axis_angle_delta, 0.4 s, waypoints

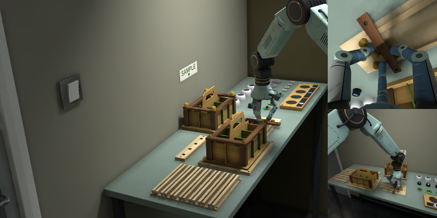R 405 -358 36, 0 0 -100, 92 40 0, 36, tips 0 -26 147, 22 13 146, -22 13 147. Base. Camera 14 1422 772, 40 -85 -35, -91 -40 -8

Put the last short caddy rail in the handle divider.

position: 0.0 0.1 -1.1; rotation: -0.34 -0.36 0.87 0.2; gripper: 3.6; thumb: 0.0 0.0 0.0; index: 0.0 0.0 0.0; middle: 0.1 0.0 -0.1
